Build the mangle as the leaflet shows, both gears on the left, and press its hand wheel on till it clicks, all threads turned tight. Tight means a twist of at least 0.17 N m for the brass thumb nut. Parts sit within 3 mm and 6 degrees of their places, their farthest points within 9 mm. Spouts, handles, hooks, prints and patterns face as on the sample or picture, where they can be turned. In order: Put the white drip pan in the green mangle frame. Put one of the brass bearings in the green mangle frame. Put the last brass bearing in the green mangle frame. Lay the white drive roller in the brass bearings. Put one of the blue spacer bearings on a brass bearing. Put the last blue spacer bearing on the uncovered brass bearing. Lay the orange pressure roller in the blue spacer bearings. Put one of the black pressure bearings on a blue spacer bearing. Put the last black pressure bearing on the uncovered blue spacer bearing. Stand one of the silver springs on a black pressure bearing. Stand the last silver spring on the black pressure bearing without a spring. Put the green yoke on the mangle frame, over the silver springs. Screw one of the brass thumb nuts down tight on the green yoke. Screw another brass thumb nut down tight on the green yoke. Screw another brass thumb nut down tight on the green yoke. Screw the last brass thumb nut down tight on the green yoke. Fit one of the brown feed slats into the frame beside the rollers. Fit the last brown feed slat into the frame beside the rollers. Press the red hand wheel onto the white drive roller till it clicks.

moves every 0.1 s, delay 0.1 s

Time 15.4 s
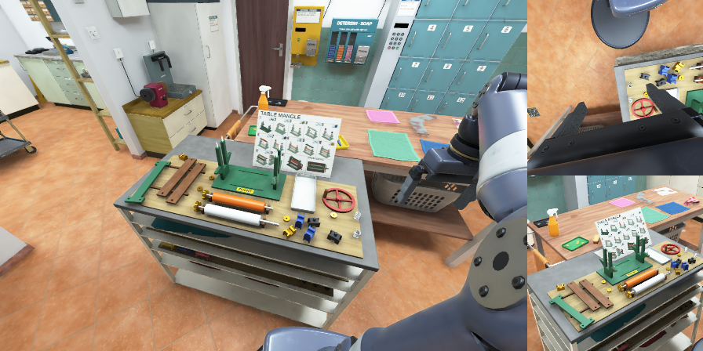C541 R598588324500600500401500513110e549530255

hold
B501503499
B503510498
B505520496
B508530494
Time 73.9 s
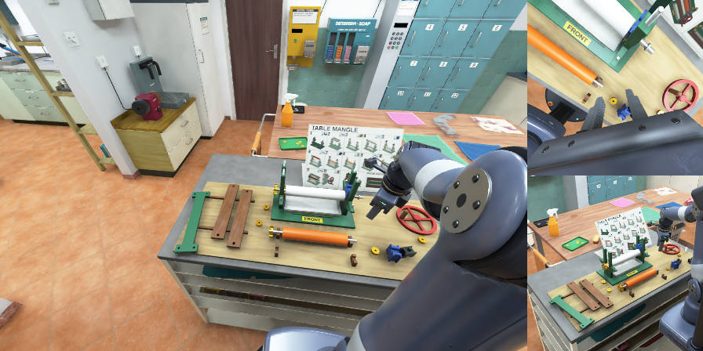C541 R589624348500599513563490577040e555530272

R509510470486459502500
R510510472487459505500
R513510480488460507500
R516511489488459509500
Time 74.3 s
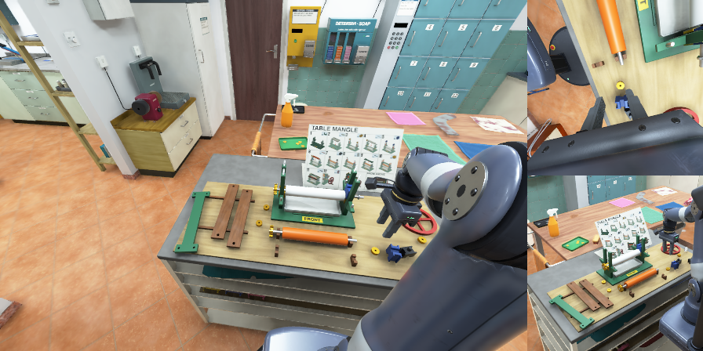C541 R593628335495600492506509599040e558531276

R518512499488459511500
R520513506488461513500
R521514509489462516500
R521514509490462518500
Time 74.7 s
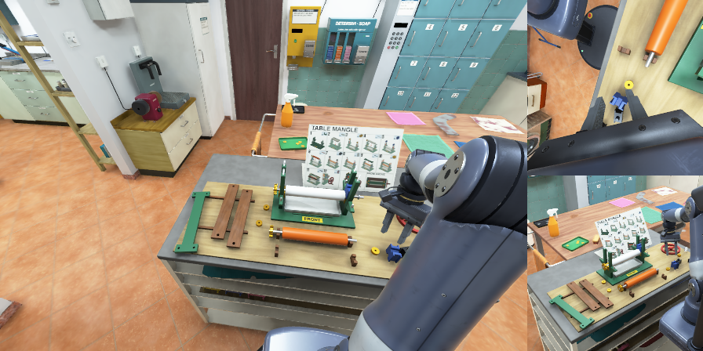C541 R601633334491595470447521582040e567537289

R521513508491464519500
R519512507491467519500
R514513504493475516500
R508512501496485511500
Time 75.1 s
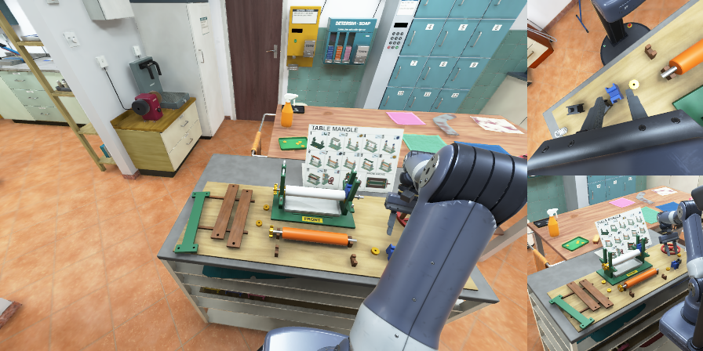C541 R610639338487586450408509539040e577550304

R504506499499493505500
hold
hold
hold
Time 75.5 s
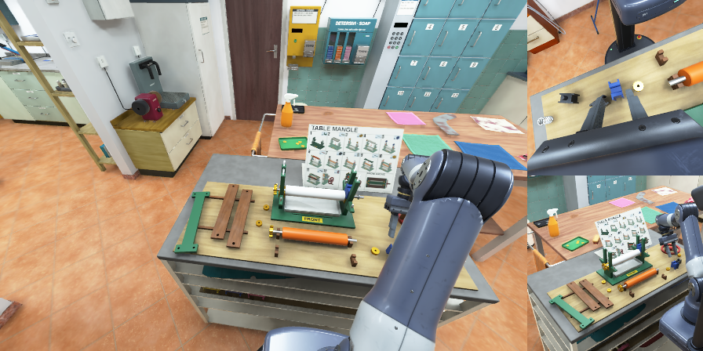C541 R612643338485582445403500525040e580554308

hold
hold
R499499499
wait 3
R499508496
R498517493
R498522491
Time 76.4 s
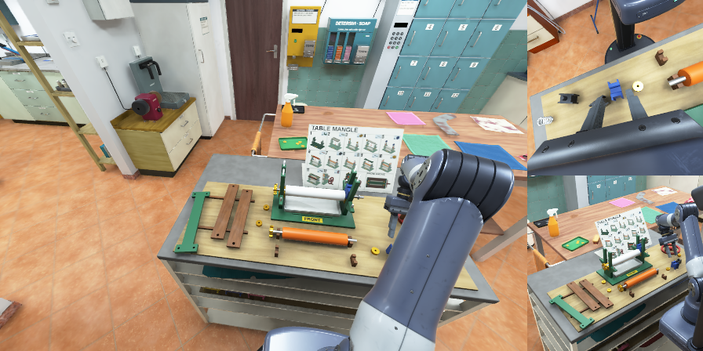C541 R612644338486583446403500525040e580554308

R498522491
R498518493
R499511496
hold
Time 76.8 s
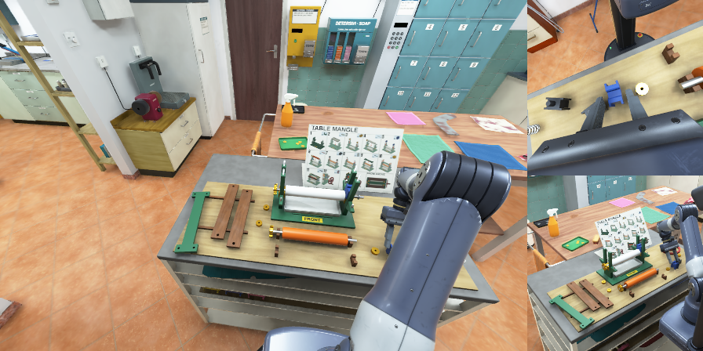C541 R611653334486582445403500526040e582556309

R500501499
R500499499500500499478
hold
R499499500500500500500
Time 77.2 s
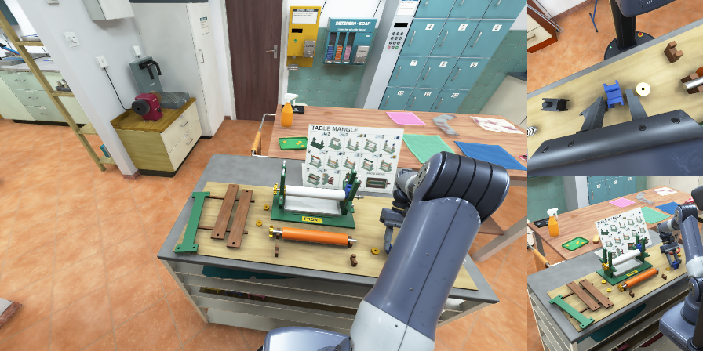C541 R611655334486583445403501526036e582556309

hold
hold
hold
R497491501502497502500
R492481503504493504490
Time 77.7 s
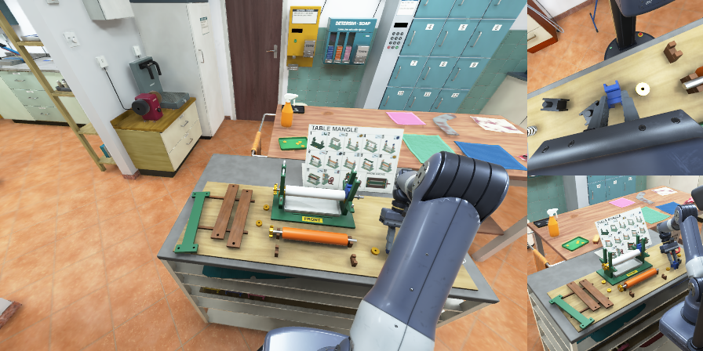C541 R611655334486582445403501526024e582556309

R484474508509486507500
R477472513513478511500
R469470518516470514500
R464469521519464514500
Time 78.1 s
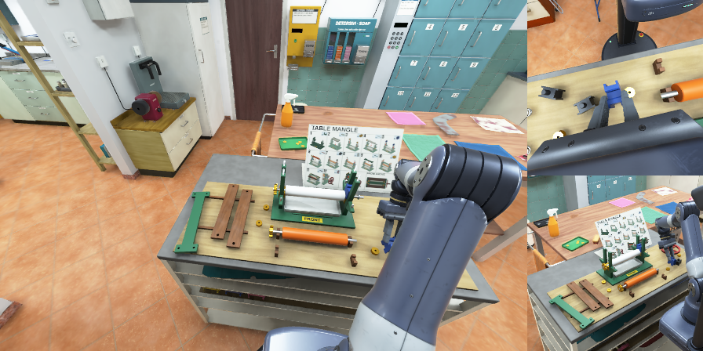C541 R605645338488587453401488504024e575549304

R462469522520461513500
R462469522519460511500
R463470522518460509500
R462469523518459507500
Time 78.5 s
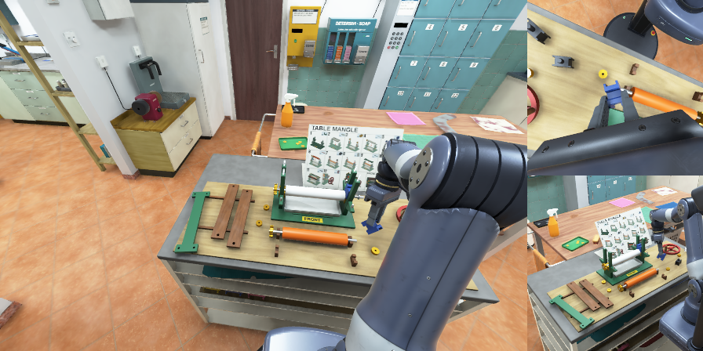C541 R589632348492596474419478446024e563539294

R462470522518459504500
R462471522518458501500
R462473523517458498500
R460475524516458496500
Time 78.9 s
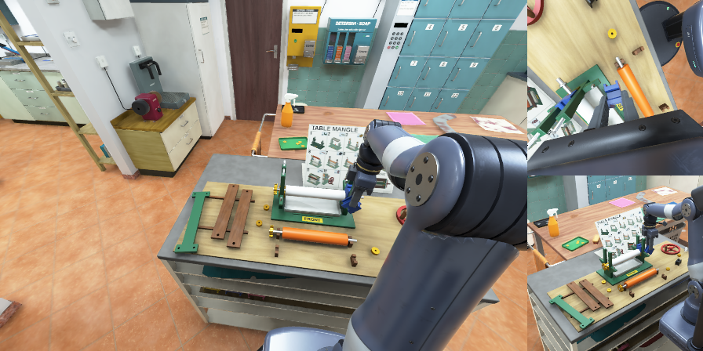C541 R572619358496600497469496405024e553532283

R459477525516459494500
R458478525516458492500
R458480525515459489500
R457481526515460486500
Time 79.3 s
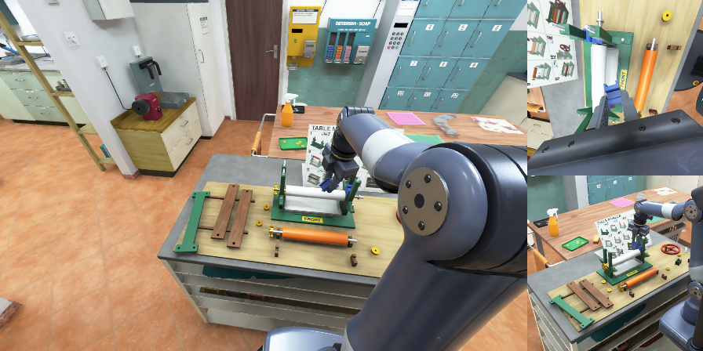C541 R554608369500598520532518407024e547530276

R456482526515460484500
R457482525514461482500
R458483525513463480500
R461487523512467480500
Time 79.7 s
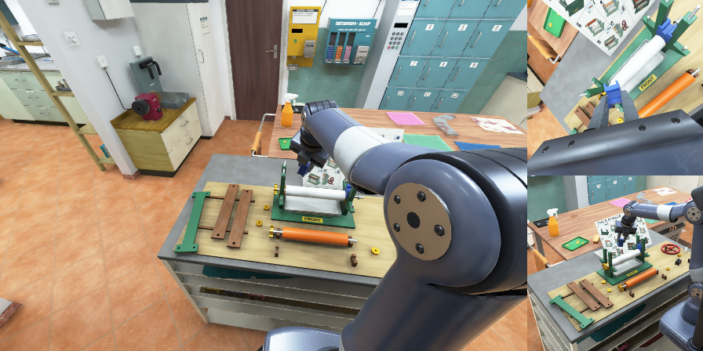C541 R535600380505591542582520447024e542530274

R471495517509476484500
R481501510506484490500
R492503504503492495500
hold
